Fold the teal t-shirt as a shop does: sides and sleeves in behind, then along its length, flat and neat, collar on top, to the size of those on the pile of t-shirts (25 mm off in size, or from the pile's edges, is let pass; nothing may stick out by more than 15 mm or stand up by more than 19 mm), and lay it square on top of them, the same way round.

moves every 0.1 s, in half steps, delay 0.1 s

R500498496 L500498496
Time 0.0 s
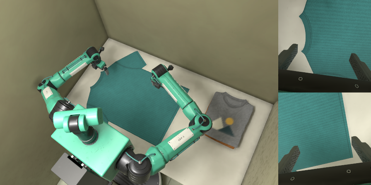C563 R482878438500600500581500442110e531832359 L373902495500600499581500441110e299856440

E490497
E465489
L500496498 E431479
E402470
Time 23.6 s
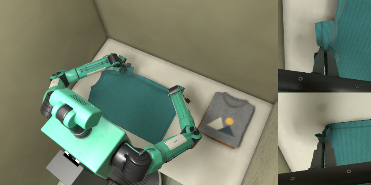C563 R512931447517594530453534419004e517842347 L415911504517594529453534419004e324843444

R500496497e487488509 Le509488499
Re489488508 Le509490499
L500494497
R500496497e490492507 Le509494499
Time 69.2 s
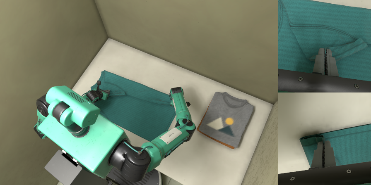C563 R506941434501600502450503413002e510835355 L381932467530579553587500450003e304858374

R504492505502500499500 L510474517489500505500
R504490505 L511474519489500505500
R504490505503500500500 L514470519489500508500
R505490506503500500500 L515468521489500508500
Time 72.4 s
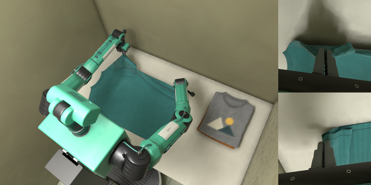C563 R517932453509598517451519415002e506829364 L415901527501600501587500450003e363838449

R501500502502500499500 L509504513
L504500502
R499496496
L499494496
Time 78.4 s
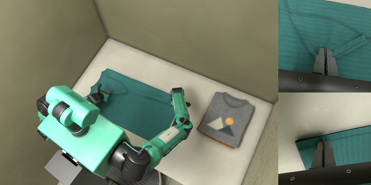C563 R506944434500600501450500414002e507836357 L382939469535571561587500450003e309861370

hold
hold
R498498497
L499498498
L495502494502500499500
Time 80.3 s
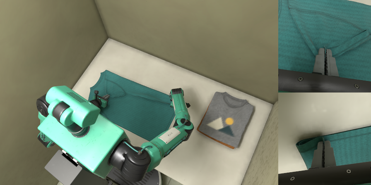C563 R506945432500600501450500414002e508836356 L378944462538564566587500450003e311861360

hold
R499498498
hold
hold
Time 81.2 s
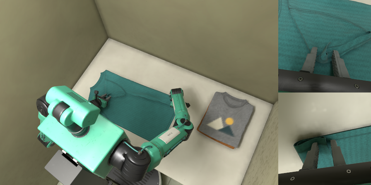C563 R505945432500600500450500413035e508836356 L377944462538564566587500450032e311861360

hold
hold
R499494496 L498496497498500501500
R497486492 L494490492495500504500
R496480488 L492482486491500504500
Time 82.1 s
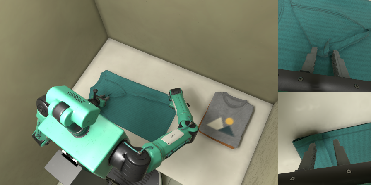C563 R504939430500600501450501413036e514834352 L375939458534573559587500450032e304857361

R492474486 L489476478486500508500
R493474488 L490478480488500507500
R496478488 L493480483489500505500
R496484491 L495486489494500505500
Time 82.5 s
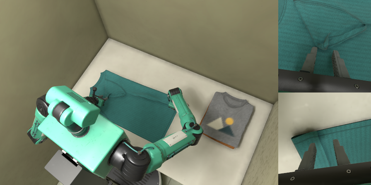C563 R502933427500600501450501413036e519832349 L373934454530580552587500450032e298853364

L498492494497500502500
hold
hold
R490496483e502508486 L505498504496496501540
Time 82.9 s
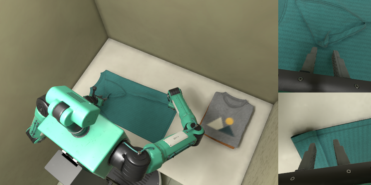C563 R502932427500600501450501413036e520831348 L373933453529582550587500450032e296852364

R480494465 L511498509491490501540
R476494453 L518496511487486502540
R472496444 L522494514485484503521
R466496440 L523496515484482505500
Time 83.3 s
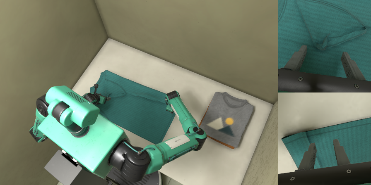C563 R498931419500600501450501413036e523832342 L375932456524586545590497457076e300855367

R464496437497500500500 L522498516481482504500
R461496432 L526498518478480504500
R459498431 L527498520479478505500
R460500428 L529498519479478505500
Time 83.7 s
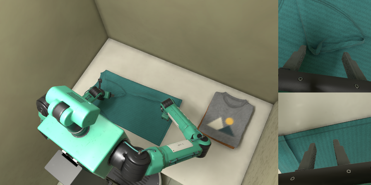C563 R489930405500600500450500413036e527833333 L381932460515593534596495472076e310861373

R461502429 L527498517478478504500e555522544
R460504428 L527498517478478504500
R458504429 L529498519479478505500
R461506432 L527500517481480504500
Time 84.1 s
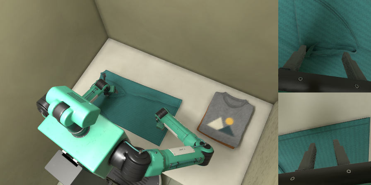C563 R481930390500600500450500413036e529835323 L387932464507598520599495490076e323866381

R463506435 L526500516481480504500
R465508439 L523500515482482503500
R468508446 L522500514484484502500
R471506454 L517502510485486503500
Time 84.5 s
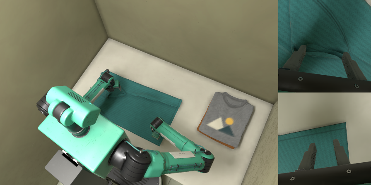C563 R473932376500600500450500413036e529837315 L393933468502600507600498505076e335869390

R477506462 L514502509490488503500
R486504478 L508500504494494502500
hold
hold
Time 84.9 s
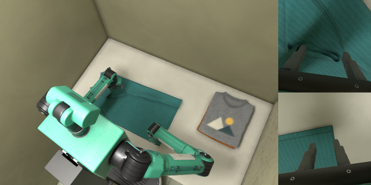C563 R469933370500600500450500413036e528839311 L396933470500600500599500512076e342869394

hold
hold
L498508501500504500504
L497518502500508500500
L497524502500512500500
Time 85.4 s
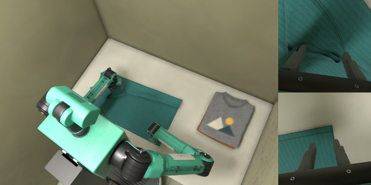C563 R469933370500600500450500413036e528839311 L396935470500600500600501510080e342869395

L500528503502514499500
L498528504502516499500
L497528502500514500500
L497526502500512500500
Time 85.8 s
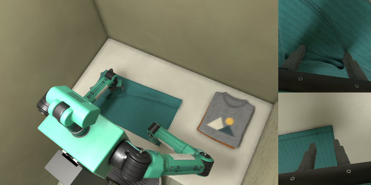C563 R469933370500600500450500413036e528839311 L395941471500600500600500499080e342868397

L497520500500510500500
L497510492500506500500
L497502482
L498496477
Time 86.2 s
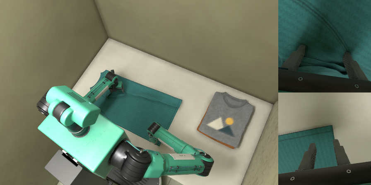C563 R469933370500600500450500413036e528839311 L395945471500600500600500493080e342868398

L498494477
L497494480
L496494478
L498494477
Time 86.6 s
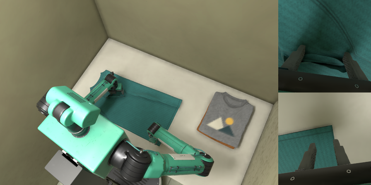C563 R469933370500600500450500413036e528839311 L395944466500600500600500493080e340868394

L499496478
L497496480
L497498480
L499498486
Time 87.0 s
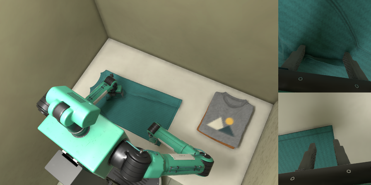C563 R469933370500600500450500413036e528839311 L394944461500600500600500493080e338869391

hold
hold
hold
hold
L494488492500502500460
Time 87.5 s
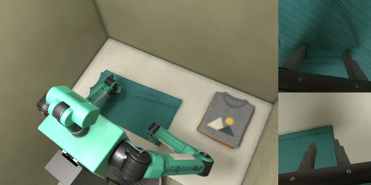C563 R469933370500600500450500413036e528839311 L394944460500600500600500493080e337869389

L489476485500504500460
L487468482500504500466
L486468481502504499500
L481468477502504499500
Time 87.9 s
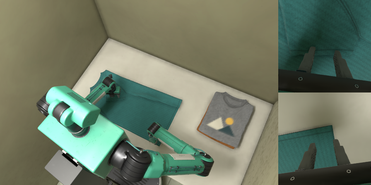C563 R469933370500600500450500413036e528839311 L393938457500600500600500490038e334869387

L477468472502506499500
L474472467503508500500
L470478465506508501500
L465482462507510500500
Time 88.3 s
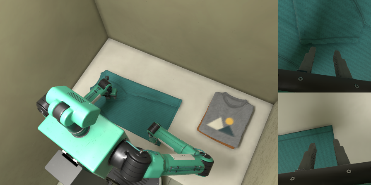C563 R469933370500600500450500413036e528839311 L387932451500600502599500485038e327867382

L459484458509512499500
L457488455510512497500
L453494453510512497500
L452498451510512497500
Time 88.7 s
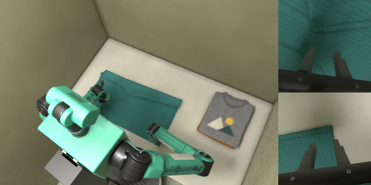C563 R469933370500600500450500413036e528839311 L378929442502600509597500477038e314863372

L452500448510512497500
L453502450510512497500
L453502450512510496500
L453504450509510496500
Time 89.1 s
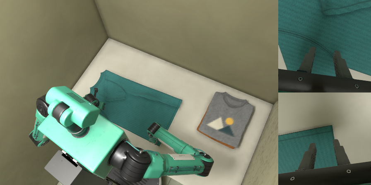C563 R469933370500600500450500413036e528839311 L368929431506598517595500468038e301855361

L455504451508510497500
L459504453508510497500
L461506454508510497500
L463506455508510497500
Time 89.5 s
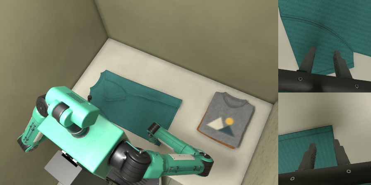C563 R469933370500600500450500413036e528839311 L358930420510597522592500460038e290845350

R500498497 L465504459508508497500
L468504459506508498500
L470506462505508496500
L472506466505506496500
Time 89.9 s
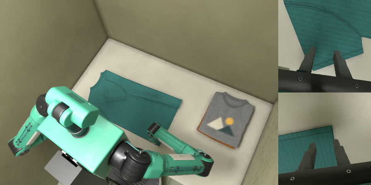C563 R469933370500600500450500413036e528839311 L351932411514595527589500454038e284835343

L475504469506506498500
L476504470504506499500
L481502477503504498500
L488500487
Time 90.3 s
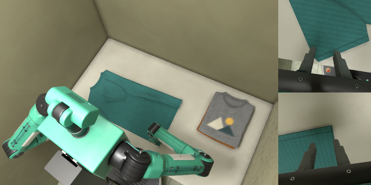C563 R469933370500600500450500413036e528839311 L346933405516594529587500450038e280829338

L495500494
hold
hold
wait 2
R499508498 L499506498500500500497
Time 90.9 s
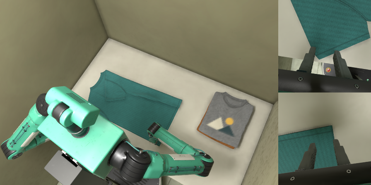C563 R469933370500600500450500413036e528839311 L345933404517594529587500450038e280827337

R499516498 L499516498500500500497
R499522498 L500524500
R499526498 L502526499e506514508
R500530497 L500528497
